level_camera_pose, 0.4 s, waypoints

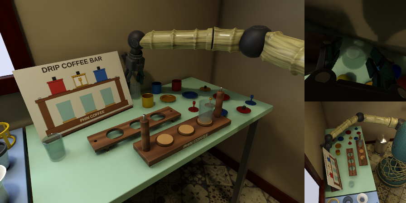R -113 345 915, -17 96 23, 79 0 61, 70. Camera 433, -2 45 89, 100 3 0
R472586479483596523579500561070

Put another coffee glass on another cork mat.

R472590479483596523579500561069
